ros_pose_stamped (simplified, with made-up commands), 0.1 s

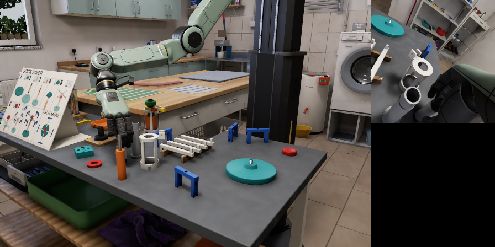R 656 132 79, 0 0 -100, 3 100 0, 39, tips 20 27 148, 31 85 150, 8 86 150, -14 48 80. Base. Camera 906 1022 402, -46 -84 -28, -88 48 0
pose: {position: {x: 0.6560, y: 0.1317, z: 0.0790}, orientation: {x: -0.013, y: -1.000, z: -0.002, w: 0.001}}
gripper: {position: 0.0391}
thumb: {thumb_x: 0.0196, thumb_y: 0.0272, thumb_z: 0.1484}
index: {index_x: 0.0305, index_y: 0.0853, index_z: 0.1497}
middle: {middle_x: 0.0079, middle_y: 0.0855, middle_z: 0.1498}
ring: {ring_x: -0.0137, ring_y: 0.0483, ring_z: 0.0799}
base: {forward: 0.0000, left: 0.0000, turn_left: 0.000}

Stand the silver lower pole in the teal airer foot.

pose: {position: {x: 0.6562, y: 0.1317, z: 0.0779}, orientation: {x: -0.014, y: -1.000, z: -0.002, w: 0.000}}
gripper: {position: 0.0395}
thumb: {thumb_x: 0.0198, thumb_y: 0.0270, thumb_z: 0.1484}
index: {index_x: 0.0313, index_y: 0.0857, index_z: 0.1501}
middle: {middle_x: 0.0079, middle_y: 0.0857, middle_z: 0.1499}
ring: {ring_x: -0.0135, ring_y: 0.0483, ring_z: 0.0793}
